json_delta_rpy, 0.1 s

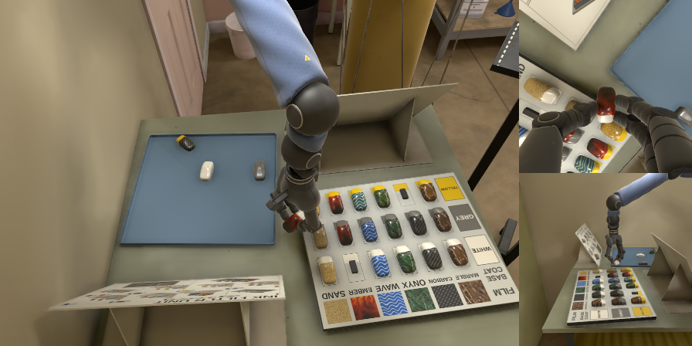R 858 -469 80, -4 -2 -100, -82 -58 4, 23, tips 0 -22 176, 15 23 178, -15 24 177. Base. Camera 1343 -518 886, -61 -4 -79, 2 100 -6

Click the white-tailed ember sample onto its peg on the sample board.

{"arm": {"position": {"x": 15.3, "y": 18.6, "z": -0.3}, "rotation": {"roll": 0.1, "pitch": -0.1, "yaw": 7.2}, "grip": 0.05}}
